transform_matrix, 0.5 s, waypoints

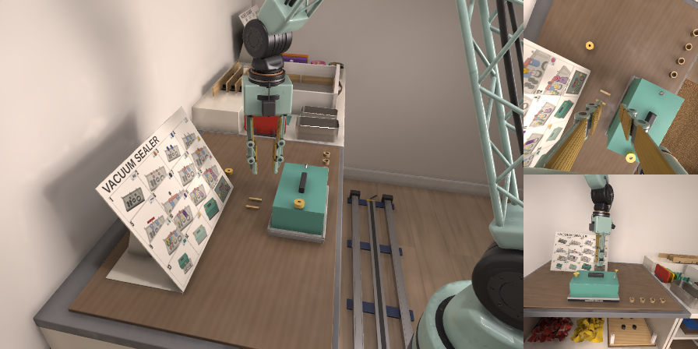R 548 -347 158, -1 0 -100, -95 -32 1, 44. Base. Camera 383 480 674, 17 -82 -55, -98 -22 2
matrix: 0.321 -0.947 -0.010 0.548 -0.947 -0.321 0.005 -0.347 -0.008 0.008 -1.000 0.158; gripper: 0.044
base: 0.000 0.000 0.000

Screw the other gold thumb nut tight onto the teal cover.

matrix: 0.884 -0.468 -0.001 0.587 -0.468 -0.884 0.000 -0.382 -0.001 0.000 -1.000 0.153
